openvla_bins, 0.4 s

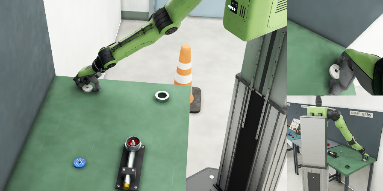R -247 -27 1888, -1 76 65, -91 -28 32, 34, tips 15 13 110, 15 81 111, 6 43 74, -10 40 66. Camera 1207, 0 -76 -65

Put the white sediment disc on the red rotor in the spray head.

128 127 128 128 128 128 57 128 133 125 128 122 125 128 128 126 128 128 126
